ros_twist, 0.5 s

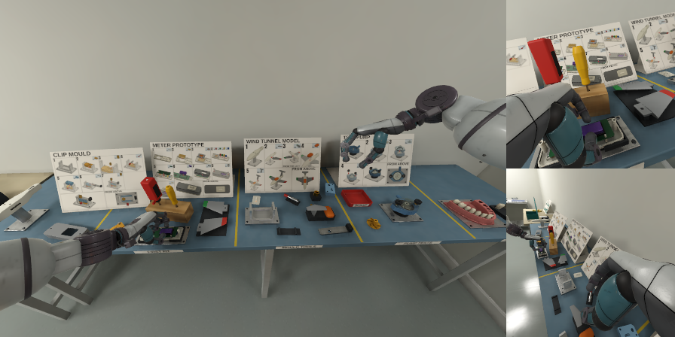R 615 -386 345, -29 30 -91, 72 69 0, 34, tips 21 31 153, 30 86 154, 6 86 154. L 558 355 34, 19 -37 -91, -98 -3 -19, 12, tips 25 -35 132, 27 -79 136, 9 -56 81. Base. Camera 133 -3 688, 79 -3 -61, -4 -100 0

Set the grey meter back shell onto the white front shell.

right_twist: {linear: {x: 0.000, y: 0.000, z: 0.000}, angular: {x: 0.00, y: 0.00, z: 0.00}}
right_gripper: {position: 0.034}
right_thumb: {thumb_x: 0.000, thumb_y: 0.000, thumb_z: 0.000}
right_index: {index_x: 0.000, index_y: 0.000, index_z: 0.000}
right_middle: {middle_x: 0.000, middle_y: 0.000, middle_z: 0.000}
left_twist: {linear: {x: -0.061, y: 0.000, z: 0.109}, angular: {x: 0.00, y: 0.00, z: 0.00}}
left_gripper: {position: 0.012}
left_thumb: {thumb_x: -0.002, thumb_y: -0.007, thumb_z: 0.000}
left_index: {index_x: -0.002, index_y: -0.001, index_z: 0.000}
left_middle: {middle_x: 0.000, middle_y: 0.001, middle_z: 0.017}
cmd_vel: {linear: {x: 0.000, y: 0.000}, angular: {z: 0.000}}
